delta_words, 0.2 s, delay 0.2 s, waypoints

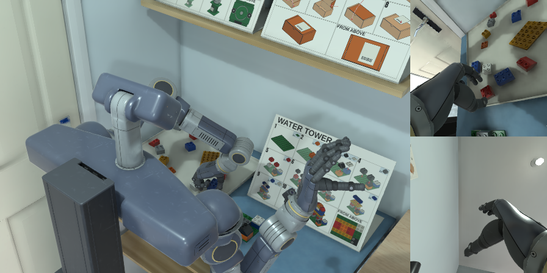R 317 699 882, 91 -41 -8, -40 -90 16, 96, tips 15 -12 123, 21 106 124, 4 106 125, -13 107 122, -28 104 102. L 21 1174 1352, 0 100 0, 89 0 -45, 40, tips 15 -19 124, 24 -75 125, 6 -75 125, -10 -40 66, -22 -39 59. Base. Camera 1229, 0 58 82, 100 -1 0

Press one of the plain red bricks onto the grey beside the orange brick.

R right 0 tipaway 0t500500500i500500500r500500500 L right 1 down 6 away 1 tipaway 0 open 1t500500500i500500500m500500500r500500500l500500499 B500500500
